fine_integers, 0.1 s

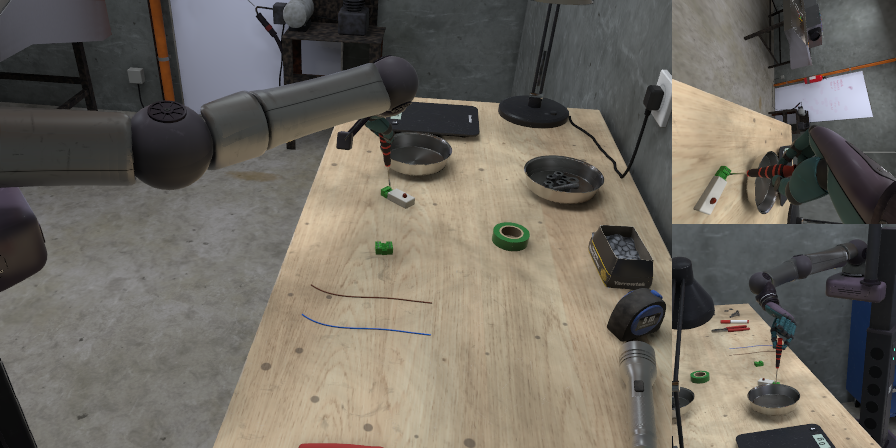R 38 782 1036, -11 60 -79, -99 -5 9, 5, tips 15 33 124, 15 61 126, 7 45 62, -10 43 56, -22 42 51. Camera 814 107 1526, -67 49 -56, 59 81 1
3817,78222,103618,-19026,18634,7383,501,1475,3286,12438,1533,6094,12599,664,4480,6226,-983,4302,5594,-2169,4192,5123

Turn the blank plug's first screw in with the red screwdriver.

3644,78211,103531,-19029,18630,7392,0,1588,4378,12140,1664,4981,12274,660,4488,6228,-994,4322,5589,-2102,4121,5206
